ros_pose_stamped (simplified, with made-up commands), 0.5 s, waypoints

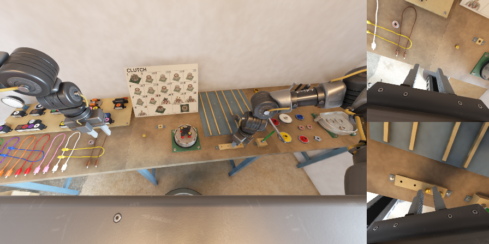R 417 -286 31, 0 0 -100, 59 -81 0, 24. L 386 345 194, 0 0 -100, 22 -98 0, 43. Base. Head 0 54. Camera 123 0 640, 58 0 -81, 0 -100 0
right_pose: {position: {x: 0.4168, y: -0.2856, z: 0.0310}, orientation: {x: -0.951, y: -0.309, z: 0.000, w: 0.002}}
right_gripper: {position: 0.0237}
left_pose: {position: {x: 0.3857, y: 0.3450, z: 0.1937}, orientation: {x: -0.994, y: -0.111, z: -0.001, w: 0.000}}
left_gripper: {position: 0.0428}
base: {forward: 0.0000, left: 0.0000, turn_left: 0.000}
head: {pan: -0.001, tilt: 0.948}

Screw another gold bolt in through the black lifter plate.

right_pose: {position: {x: 0.4167, y: -0.2855, z: 0.0270}, orientation: {x: -0.951, y: -0.309, z: -0.001, w: 0.002}}
right_gripper: {position: 0.0000}
left_pose: {position: {x: 0.3856, y: 0.3452, z: 0.1936}, orientation: {x: -0.994, y: -0.111, z: -0.001, w: 0.000}}
base: {forward: 0.0001, left: 0.0000, turn_left: 0.000}
